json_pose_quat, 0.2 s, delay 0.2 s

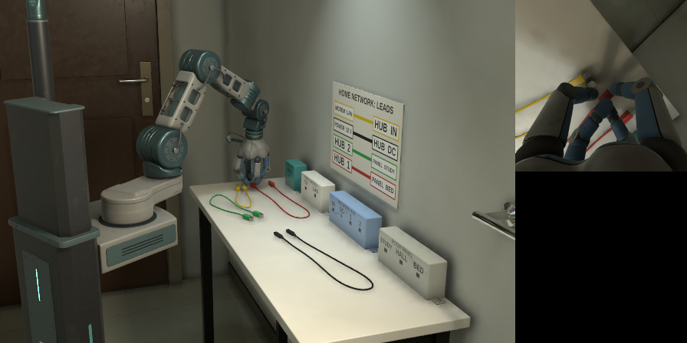R 631 51 30, 7 12 -99, 86 -51 0, 17, tips 0 -20 157, 33 0 158, 0 16 158, 12 0 137. Base. Camera -942 -1349 666, 72 63 -28, 66 -75 0
{"arm": {"position": [0.631, 0.051, 0.030], "rotation": [0.035, -0.867, -0.493, -0.060], "gripper": 0.017, "thumb": [0.000, -0.020, 0.157], "index": [0.033, 0.000, 0.158], "middle": [0.000, 0.016, 0.158], "ring": [0.012, 0.000, 0.137]}, "base": [0.000, 0.000, 0.000]}

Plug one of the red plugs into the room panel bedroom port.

{"arm": {"position": [0.633, 0.049, 0.029], "rotation": [0.019, -0.867, -0.497, -0.028], "ring": [0.012, 0.000, 0.138]}}
